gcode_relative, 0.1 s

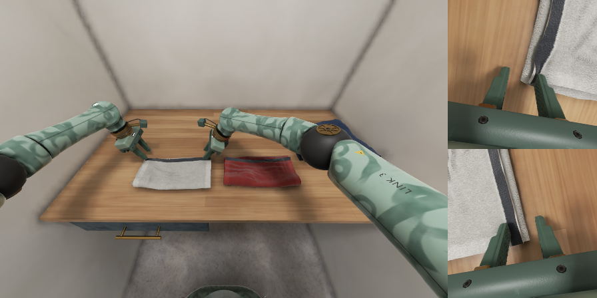R 609 77 846, 6 50 -86, 100 1 7, 36. L 611 342 844, 5 -26 -96, -100 0 -5, 35. Base. Head 0 46. Camera 167 0 1325, 70 0 -72, 0 -100 0

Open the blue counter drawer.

T1 G91 G1 X1.2 Y0.2 Z8.8 A-0.5 B-2.4 C0.1 S35.9
T2 G91 G1 X1.7 Y0.5 Z8.7 A0.1 B-2.4 C0.0 S35.5
